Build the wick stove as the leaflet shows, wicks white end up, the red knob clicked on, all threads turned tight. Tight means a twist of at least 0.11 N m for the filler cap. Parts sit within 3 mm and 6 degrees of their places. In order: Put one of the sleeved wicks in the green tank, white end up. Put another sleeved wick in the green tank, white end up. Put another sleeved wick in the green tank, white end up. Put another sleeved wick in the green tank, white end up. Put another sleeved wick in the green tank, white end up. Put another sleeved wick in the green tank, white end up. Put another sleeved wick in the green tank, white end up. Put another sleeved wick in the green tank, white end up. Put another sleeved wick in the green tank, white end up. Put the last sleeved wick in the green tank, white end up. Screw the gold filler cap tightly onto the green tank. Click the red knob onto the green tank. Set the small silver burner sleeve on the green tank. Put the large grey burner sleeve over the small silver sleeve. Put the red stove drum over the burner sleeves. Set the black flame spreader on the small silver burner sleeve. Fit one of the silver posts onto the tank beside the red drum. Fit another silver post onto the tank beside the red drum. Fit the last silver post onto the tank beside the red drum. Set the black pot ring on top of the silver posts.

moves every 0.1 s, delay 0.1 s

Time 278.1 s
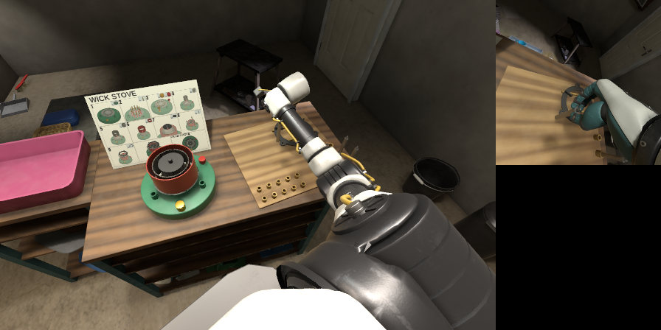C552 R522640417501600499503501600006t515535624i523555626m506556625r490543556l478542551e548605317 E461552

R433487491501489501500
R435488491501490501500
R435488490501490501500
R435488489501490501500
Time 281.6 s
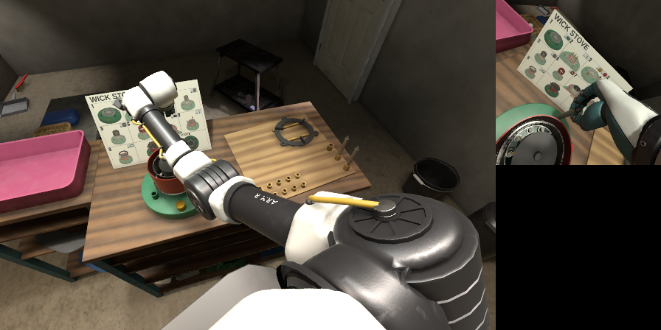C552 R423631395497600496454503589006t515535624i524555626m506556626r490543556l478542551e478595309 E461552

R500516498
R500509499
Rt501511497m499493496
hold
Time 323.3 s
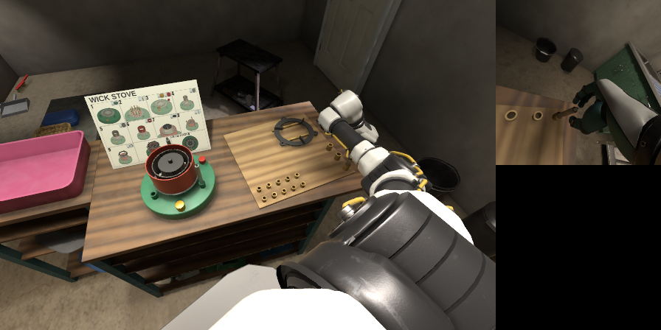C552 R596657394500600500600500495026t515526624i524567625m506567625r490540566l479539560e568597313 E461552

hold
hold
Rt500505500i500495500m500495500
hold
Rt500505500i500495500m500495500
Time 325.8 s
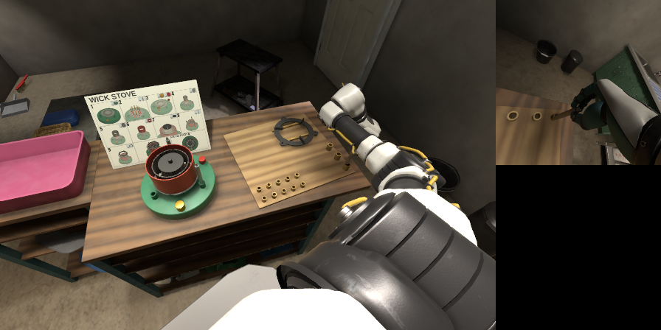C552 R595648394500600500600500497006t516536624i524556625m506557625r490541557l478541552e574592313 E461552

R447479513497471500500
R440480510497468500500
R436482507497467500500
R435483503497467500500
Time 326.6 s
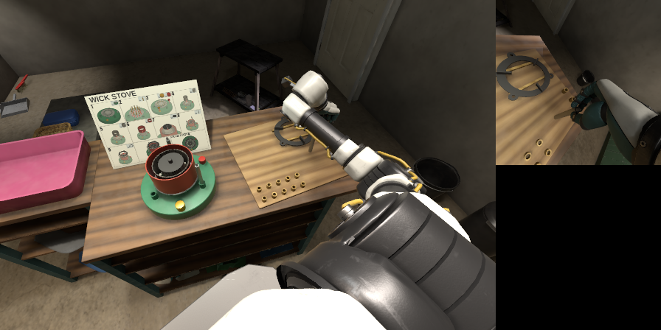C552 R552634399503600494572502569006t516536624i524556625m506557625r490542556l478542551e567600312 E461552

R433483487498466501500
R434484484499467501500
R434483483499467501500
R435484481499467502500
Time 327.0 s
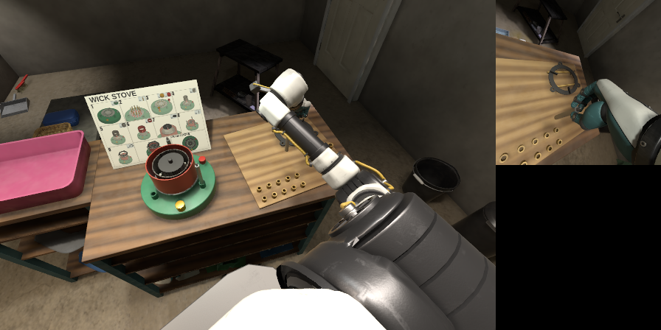C552 R527628395505600494535504594006t516536624i524556625m506557625r490542556l478542551e556608311 E461552

R436484481499467502500
R436484480500466502500
R435484479500466502500
R435484479500466503500
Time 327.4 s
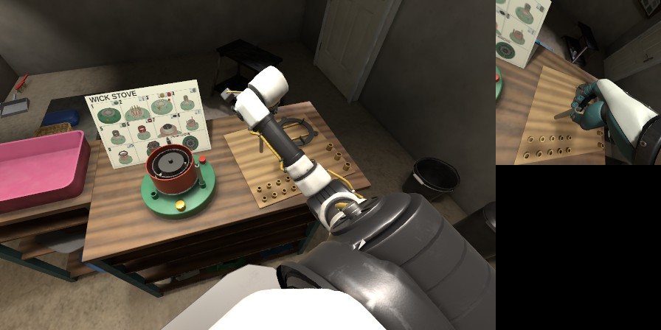C552 R503623388506600495492505600006t516536624i524556625m506557625r490542556l478542551e541614309 E461552

R436485479500467503500
R437485480501467503500
R437486480501467503500
R438486479501467503500
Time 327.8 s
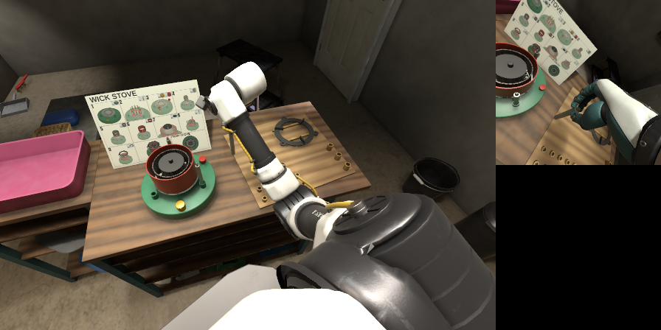C552 R478617380504600498450504586006t516536624i524556625m506557625r490542556l478542551e521617308 E461552

R437486478501467503500
R438486478501466503500
R439487477501467503500
R440488476502466503500
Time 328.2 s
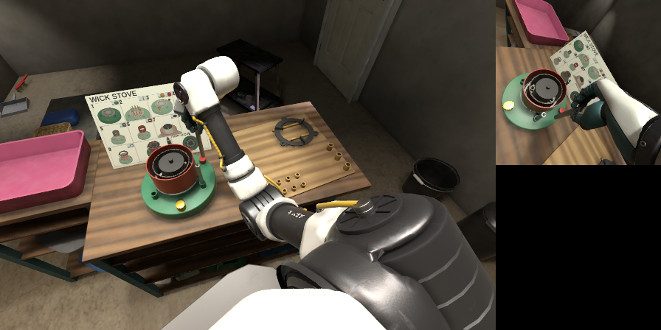C552 R451612372501600501414500552006t516536624i524556625m506557625r490542556l478542551e498612306 E461552

R442490475502467502500
R446492475502467502500
R449495474501467501500
R452500474500467501500
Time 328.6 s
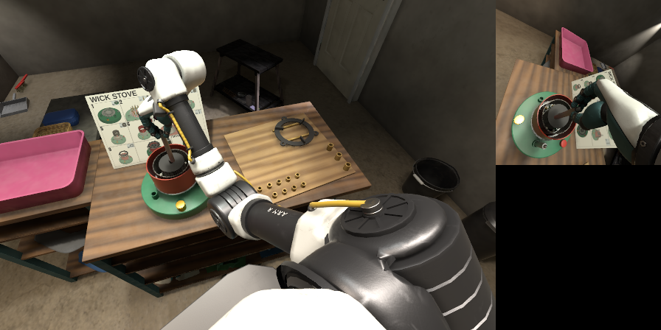C552 R432610364498600502401498516006t516536624i524556625m506557625r490542556l478542551e487606305 E461552

R456505475500467500500
R465515479499469499500
R475525483499473498500
R486531489499481498500
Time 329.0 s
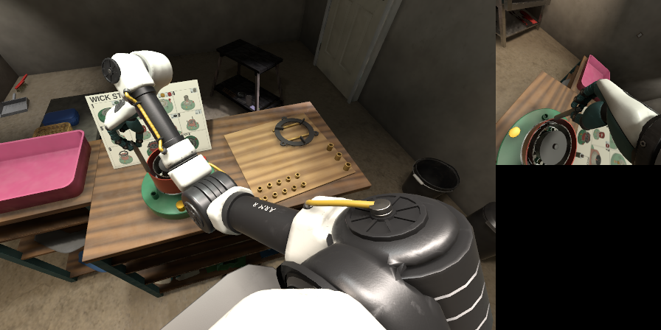C552 R415612356498600501404498472006t516536624i524556625m506557625r490542556l478542551e476598305 E461552

R493529494500489499500
R498520498
R500509499500499500500
R501501498
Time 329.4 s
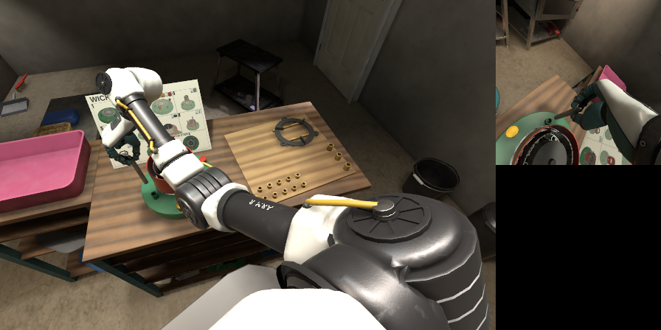C552 R411623353500600500411500455006t516536624i524556625m506557625r490542556l478542551e475596305 E461552

hold
hold
hold
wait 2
Rt500510497m500494497r500501500
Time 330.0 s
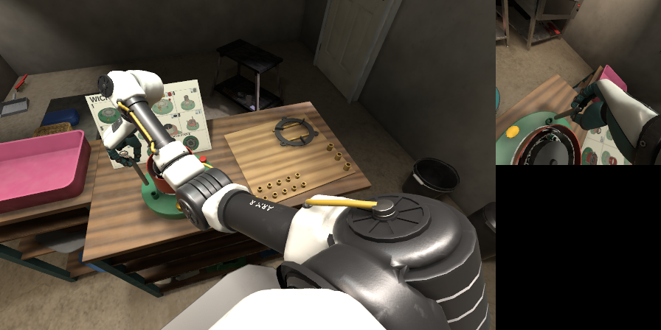C552 R411624353500600500411500455006t516536624i524556625m506557625r490542556l478542551e475596305 E461552

R501499499
hold
hold
hold
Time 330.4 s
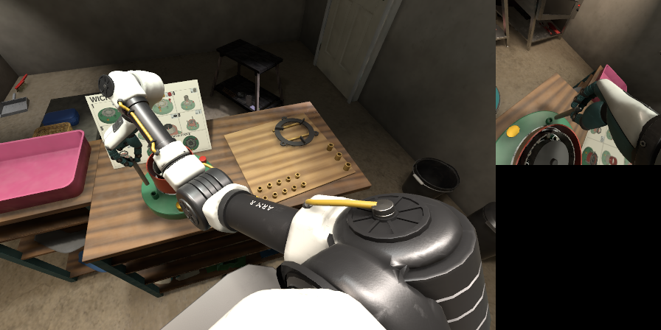C552 R412624353500600500411500455006t516536624i524556625m506556625r490543556l478542551e475596305 E461552

R501504499500500501500
R503509499500500502500
R504515499500500502500
R503516499501500502500
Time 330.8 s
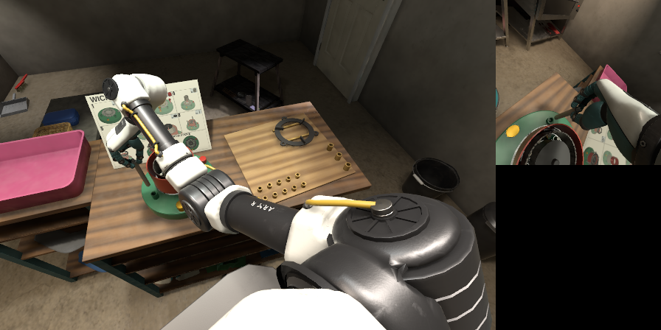C552 R412627353498600500411498455006t516536624i524556625m506556625r490543556l478542551e476597305 E461552

R502518499
R501520499
R500519499
R500516499
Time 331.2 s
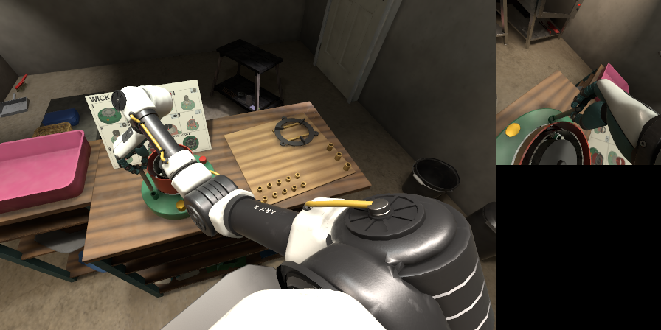C552 R413636353497600500411498455006t516536624i524556625m506556625r490543556l478542551e478601303 E461552

R500509498
hold
R500499498
hold
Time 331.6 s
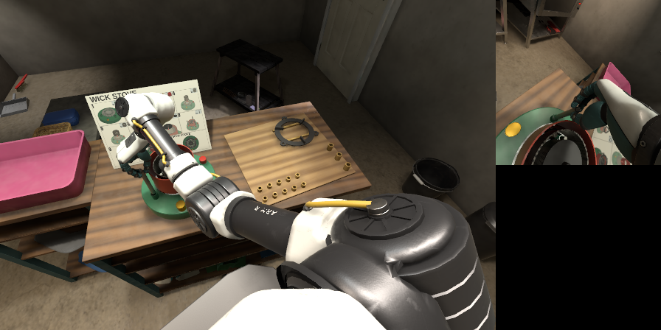C552 R413639353497600500411498455006t516536624i524556625m506556625r490543556l478542551e479601303 E461552

hold
R500499499
R499501499499500501500
R499502498
R499503498
R499504498
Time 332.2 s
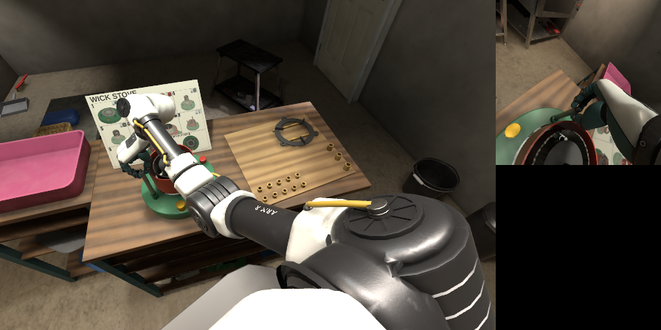C552 R413640353496600499411496455006t516536624i524556625m506556625r490543556l478542551e479601303 E461552

R499505498
R500505498
R500504498
R500504499
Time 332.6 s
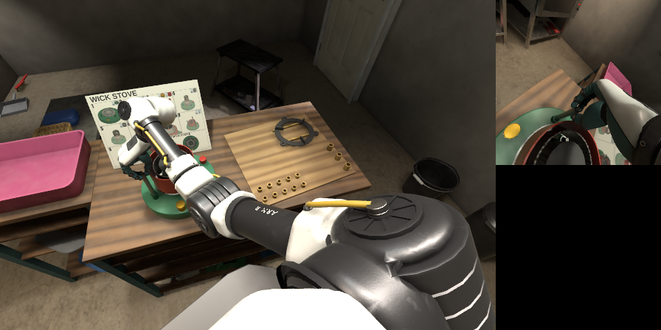C552 R413642353496600499411496455006t516536624i524556625m506556625r490543556l478542551e479602303 E461552

R500504499
R500504499
R500504499
R500504499
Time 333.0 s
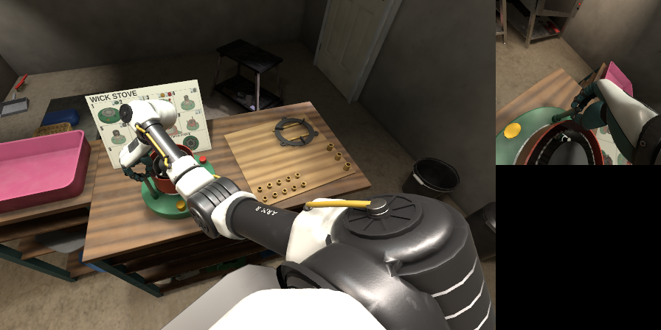C552 R413644353496600499411496455006t516536624i524556625m506556625r490543556l478542551e479602303 E461552

R500504498
R500504498
R500505498
R500504499
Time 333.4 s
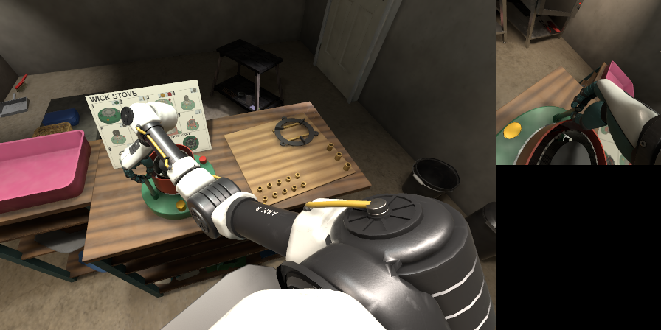C552 R413646353496600499411496455005t516536624i524556625m506556625r490543556l478542551e480602303 E461552

hold
R501498499
hold
hold
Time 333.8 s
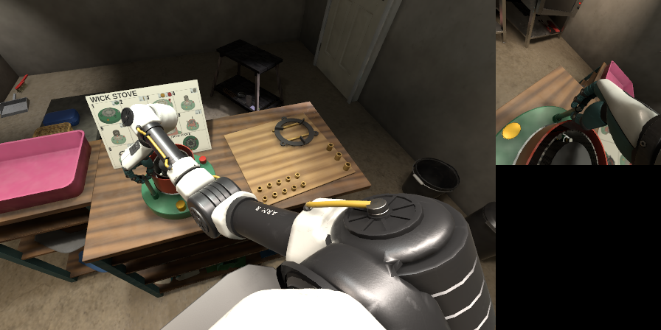C552 R412647354496600499411496455005t516536624i524556625m506556625r490543556l478542551e479602304 E461552

hold
hold
hold
Rt500505499i499497499m500497499
Rt500501500i500499500m500499500
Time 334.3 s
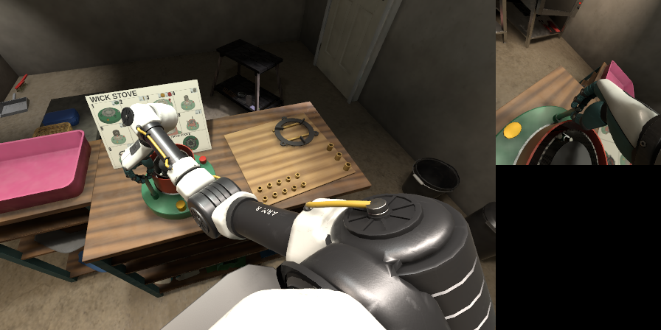C552 R413646353496600499411496455007t516535624i524556625m506557625r490543556l478542551e480602303 E461552

Rt500498500i500502500m500502500
Rt500496500i500504500m500504500
hold
hold
Rt500496500i500501500
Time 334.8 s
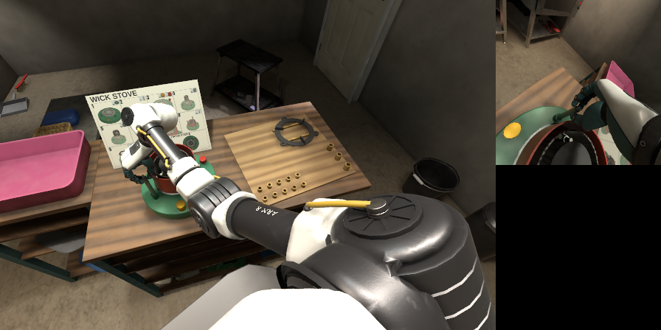C552 R413647353496600499411496455011t516534624i524560625m506561625r490543556l478542551e480602303 E461552

Rt500495501
R501494499t500495501
R501486499t499494501
R500479499
R500477499
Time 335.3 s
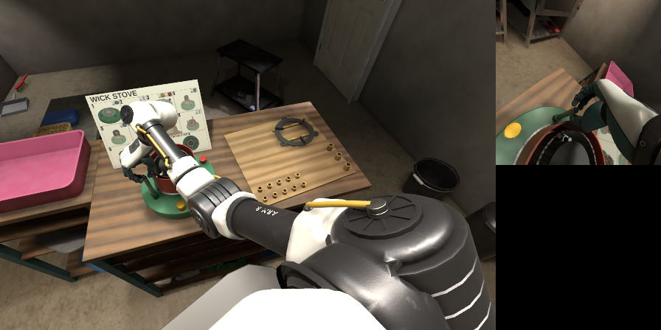C552 R413644353496600499411496455016t516530624i524561625m506561625r490543556l478542551e480602303 E461552

R499481498t500501500i500501500m500501500r500499502l501498502
Rt500503500r500498506l501497503
R499495498m500501500r500499504l500498505
Rm500501500l500499504
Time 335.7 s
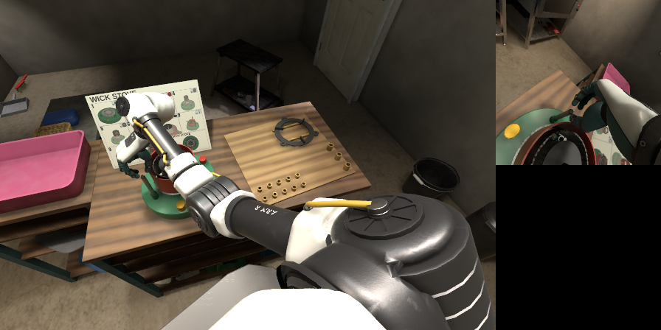C552 R413638353496600499411496455016t515531624i524562625m506562625r490541560l479539554e479601303 E461552

Rr500500502
Ri499501500l501500502
Rt499495501i499507502m500497497r500500502l501500502
Rt499482502i498521503m499486485r500500502
Rt500468501i495533500m499480467r500500502
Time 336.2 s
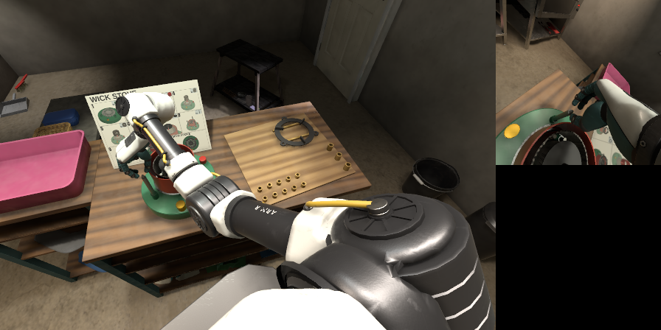C552 R413638353496600499411496455020t515529625i523567627m506560623r490541563l479539558e479601303 E461552

Rt500464498i495533497m500489461l500500501
Rt500474496i494522495m501496471r500499501
Rt500487497i496510497m501499486r500499501
Rm500499494r500499501
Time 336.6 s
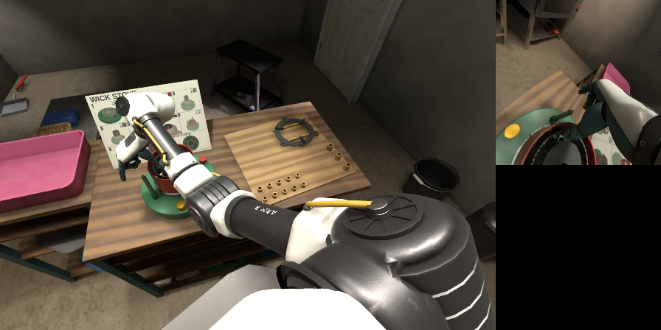C552 R413638353496600499411496455069t515490624i517604624m506543580r490541565l478539559e479601303 E461552

Rm500501496
hold
R501498499t500505502i499494502
R509493503500504500500t500512502i499488502
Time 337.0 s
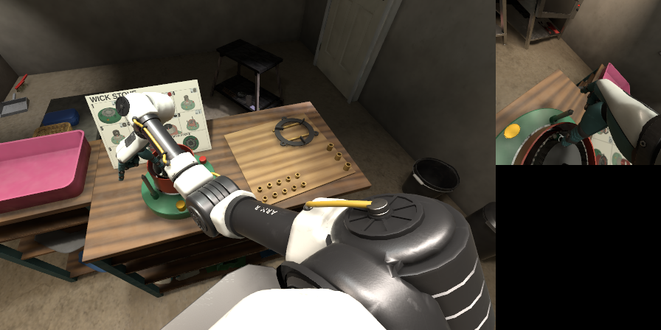C552 R413638353496600499411496455072t515488623i515606624m506544575r490540566l478539559e479601303 E461552

R520488508499508499500t500512501i500489501
R535487515499514499500t500511500i500489500
R546489520499519499500i500490500
R555495520499523499500i500489500
